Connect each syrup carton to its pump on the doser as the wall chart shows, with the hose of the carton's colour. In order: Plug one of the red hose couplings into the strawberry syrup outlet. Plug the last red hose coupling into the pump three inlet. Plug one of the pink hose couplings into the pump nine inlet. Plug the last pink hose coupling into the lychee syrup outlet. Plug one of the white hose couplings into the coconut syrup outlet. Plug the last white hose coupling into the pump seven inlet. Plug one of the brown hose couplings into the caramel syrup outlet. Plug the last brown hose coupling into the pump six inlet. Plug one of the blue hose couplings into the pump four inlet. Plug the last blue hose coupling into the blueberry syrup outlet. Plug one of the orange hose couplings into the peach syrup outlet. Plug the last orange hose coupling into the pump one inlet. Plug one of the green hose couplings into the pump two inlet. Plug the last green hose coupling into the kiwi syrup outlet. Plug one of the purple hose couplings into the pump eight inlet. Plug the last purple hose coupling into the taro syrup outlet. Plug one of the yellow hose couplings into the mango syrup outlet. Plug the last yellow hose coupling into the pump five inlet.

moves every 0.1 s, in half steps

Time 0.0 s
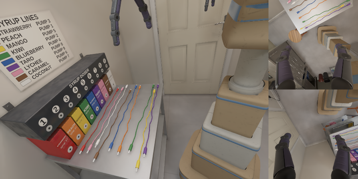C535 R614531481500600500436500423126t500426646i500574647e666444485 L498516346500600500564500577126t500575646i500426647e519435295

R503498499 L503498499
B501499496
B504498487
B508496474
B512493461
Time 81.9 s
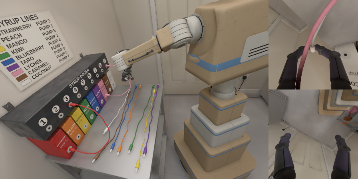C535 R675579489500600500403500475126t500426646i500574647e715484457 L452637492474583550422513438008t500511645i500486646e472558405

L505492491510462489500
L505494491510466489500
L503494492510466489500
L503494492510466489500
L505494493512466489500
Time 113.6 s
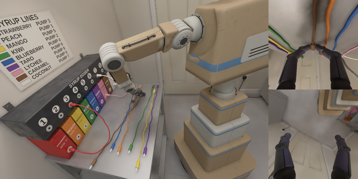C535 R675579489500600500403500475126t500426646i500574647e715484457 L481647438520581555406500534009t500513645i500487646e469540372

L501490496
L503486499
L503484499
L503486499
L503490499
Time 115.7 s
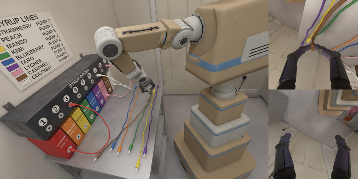C535 R675579489500600500403500475126t500426646i500574647e715484457 L500630429515584552406529480008t500512645i500487646e471524366

L528492499498468480500
L524494504500468481500
L521496507500466481500
L517498512500466481500
L513500517502466482500
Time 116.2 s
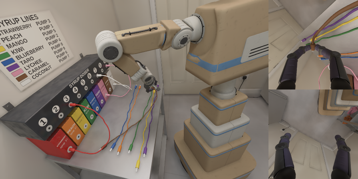C535 R675579489500600500403500475126t500426646i500574647e715484457 L506629431513581556426546451008t500512645i500487646e471528367

L508502520503466484500
L505504523505466485500
L501504526505464487500
L498504529505464487500
L492504529504464489500
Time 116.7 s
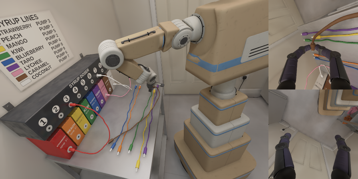C535 R675579489500600500403500475126t500426646i500574647e715484457 L506631438506578563452557433008t500512645i500487646e469537370

L486504529501462492500
L478502526498462495500
L473498522495464496500
L466494518490470499500
L459492515489474502500
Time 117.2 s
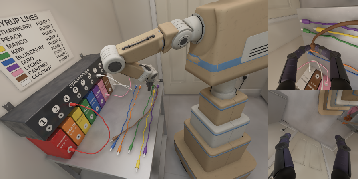C535 R675579489500600500403500475126t500426646i500574647e715484457 L499632444490580559480557420008t500512645i500487646e469542373

L453490513488478504500
L449488512488484504500
L437486512487486506500
L424486516487488508500
L415488519488490511500
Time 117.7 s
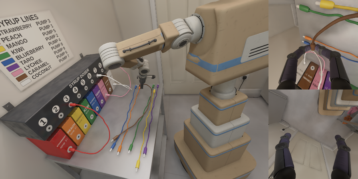C535 R675579489500600500403500475126t500426646i500574647e715484457 L485629448479584550490549413008t500512645i500487646e468540375

L410488521487492512500
L414492521489494513500
L421496521491496514500
L423500520494500517500
L425506520494502517500
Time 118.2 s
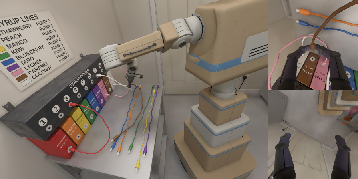C535 R675579489500600500403500475126t500426646i500574647e715484457 L462628454467585540490539409008t500512645i500487646e468542379

L425512520496502518500
L427518521497504520500
L428524517497504520500
L431526516498504516500
L440522515499504515500e501516522
